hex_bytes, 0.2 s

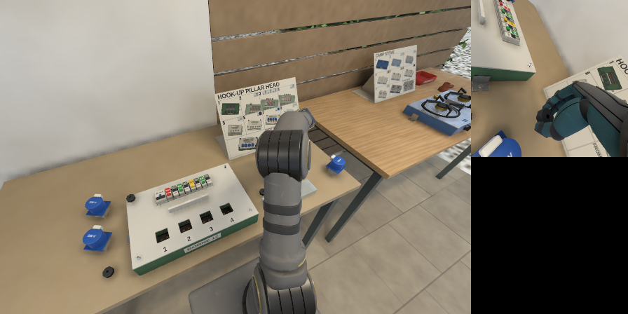R 115 542 565, 1 100 0, -86 1 51, 20, tips 13 22 104, 18 55 105, 4 55 105. Base. Camera 663, 0 70 71, 100 0 0

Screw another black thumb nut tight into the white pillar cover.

9359D77F67EC7F9681EF97FC7B980F8078228057FC81C806800800800
